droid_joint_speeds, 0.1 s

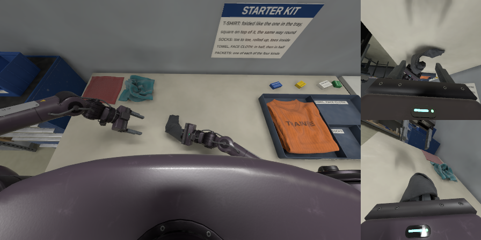R joints -3 38 -47 104 -17 7 166, 372 40 92, 38 88 -28, 84 -21 50, 4. L joints 90 79 -121 115 -37 23 35, 372 205 154, 1 -68 -73, 100 1 0, 79. Torso joints 843. Base. Head 0 63. Camera 117 1 713, 45 0 -89, 0 -100 0

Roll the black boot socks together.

[-0.24, -0.28, 0.35, -0.20, -0.30, 0.03, 0.37, 0.98, 0.01, 0.01, 0.00, 0.01, -0.01, 0.00, 0.00, 0.28, -0.003, 0.000, 0.000, 0.00, 0.00, 0.00]
